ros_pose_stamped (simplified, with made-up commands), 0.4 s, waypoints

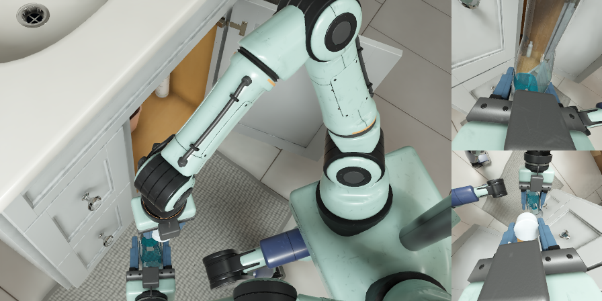R 302 -175 675, 0 0 -100, 100 -5 0, 46. L 321 -190 503, -26 -92 -29, -96 28 0, 54. Camera 384 41 1500, -27 -35 -90, -93 35 14
right_pose: {position: {x: 0.3022, y: -0.1745, z: 0.6754}, orientation: {x: 0.725, y: 0.689, z: -0.001, w: 0.000}}
right_gripper: {position: 0.0455}
left_pose: {position: {x: 0.3211, y: -0.1901, z: 0.5030}, orientation: {x: 0.484, y: -0.641, z: 0.357, w: 0.476}}
left_gripper: {position: 0.0537}

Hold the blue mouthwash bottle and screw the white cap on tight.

right_pose: {position: {x: 0.3019, y: -0.1745, z: 0.6753}, orientation: {x: 0.340, y: 0.940, z: 0.000, w: 0.000}}
right_gripper: {position: 0.0406}
left_pose: {position: {x: 0.3211, y: -0.1900, z: 0.5036}, orientation: {x: 0.484, y: -0.641, z: 0.357, w: 0.476}}
left_gripper: {position: 0.0478}
